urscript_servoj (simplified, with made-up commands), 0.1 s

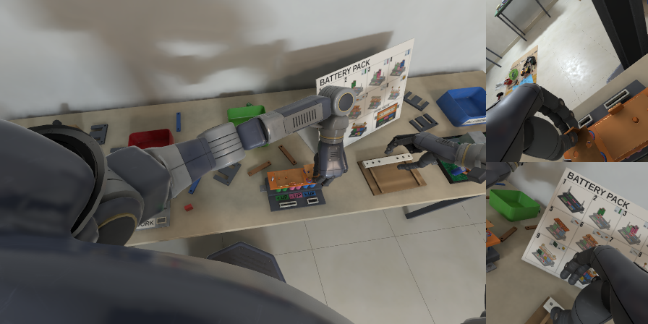R joints 54 55 -60 52 97 -78 -65, 557 -295 991, -5 33 -94, 62 75 23, 40, tips 15 19 124, 23 75 125, 6 74 125, -10 40 66, -21 39 59. L joints -14 54 -42 46 68 -102 -106, 421 -89 962, 1 -1 -100, 89 46 1, 0, tips 14 -38 124, 23 -53 124, 6 -51 125, -10 -43 56, -22 -42 51. Torso joints 715. Base. Head 22 62. Camera 94 22 1557, 43 18 -88, 37 -93 0
right: servoj([0.9373, 0.9568, -1.0440, 0.9048, 1.6854, -1.3565, -1.1319])
right: rq_move(148)
right: set_thumb([0.015, 0.019, 0.124])
right: set_index([0.023, 0.075, 0.125])
right: set_middle([0.006, 0.074, 0.125])
right: set_ring([-0.010, 0.040, 0.066])
right: set_little([-0.021, 0.039, 0.059])
left: servoj([-0.2486, 0.9455, -0.7340, 0.8003, 1.1869, -1.7777, -1.8428])
left: rq_move(255)
left: set_thumb([0.014, -0.038, 0.124])
left: set_index([0.023, -0.053, 0.124])
left: set_middle([0.006, -0.051, 0.125])
left: set_ring([-0.010, -0.043, 0.056])
left: set_little([-0.022, -0.042, 0.051])
set_torso([0.715])
set_base([0.000, 0.000, 0.0000])
set_head([0.3797, 1.0823])

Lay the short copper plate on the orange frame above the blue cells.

right: rq_move(147)
right: set_middle([0.006, 0.075, 0.125])
right: set_ring([-0.010, 0.040, 0.065])
left: servoj([-0.2638, 0.9546, -0.7275, 0.7451, 1.2037, -1.7772, -1.9102])
left: set_thumb([0.014, -0.048, 0.120])
left: set_index([0.022, -0.050, 0.123])
left: set_middle([0.006, -0.047, 0.123])
left: set_little([-0.021, -0.042, 0.051])
set_base([0.000, 0.000, -0.0004])
set_head([0.3810, 1.0821])
